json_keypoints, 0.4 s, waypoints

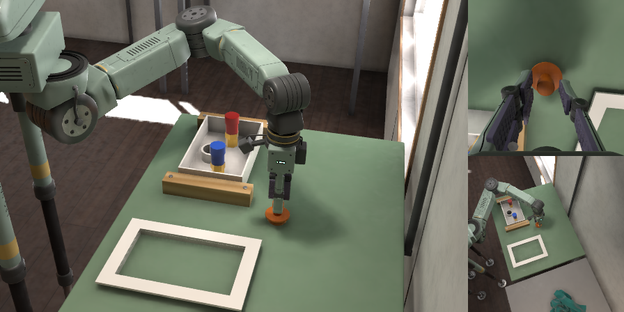R 670 -98 60, 0 0 -100, -14 -99 0, 35. Base. Camera 555 -1062 827, 2 82 -57, 100 -2 1
{"arm": {"points": [671.0, -97.9, 179.7, 674.2, -70.4, 59.8, 666.6, -124.7, 59.7]}, "base": [0.0, 0.0, 0.000]}

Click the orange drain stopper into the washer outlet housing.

{"arm": {"points": [671.0, -97.8, 158.8, 674.3, -70.3, 38.8, 666.7, -124.8, 38.8]}, "base": [0.1, 0.0, 0.000]}
